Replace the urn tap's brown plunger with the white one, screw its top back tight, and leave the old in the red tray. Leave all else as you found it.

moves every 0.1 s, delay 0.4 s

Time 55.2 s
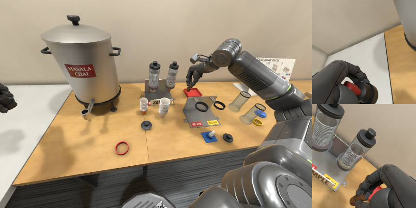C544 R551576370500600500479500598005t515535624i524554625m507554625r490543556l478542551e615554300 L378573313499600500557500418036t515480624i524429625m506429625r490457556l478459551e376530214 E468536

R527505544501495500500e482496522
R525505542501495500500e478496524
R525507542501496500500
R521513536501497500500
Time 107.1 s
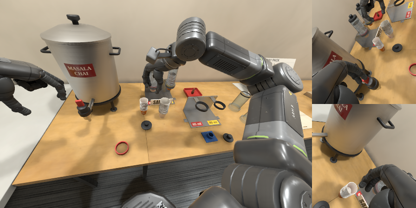C544 R500565340500600500435500576041t515519624i524575625m506575626r490540566l479539560e592539320 L426558303500600500444500417063t515492625i524414626m506415626r490460566l478461560e376534219 E468536

done
